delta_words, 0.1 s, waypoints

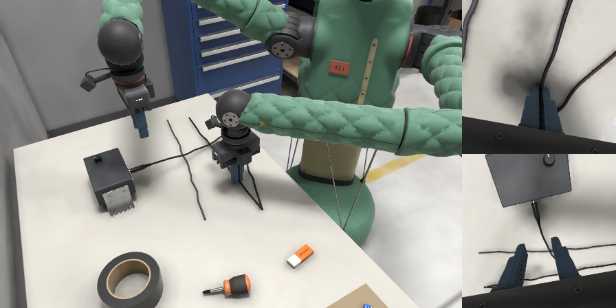R -224 475 665, 0 100 0, -48 0 88, 35. L 3 623 645, 1 100 1, 84 -1 54, 3. Camera 640, -1 65 76, 100 2 0

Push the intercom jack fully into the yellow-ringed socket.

R right 0 tipaway 0 L up 1 tipaway 0 open 19
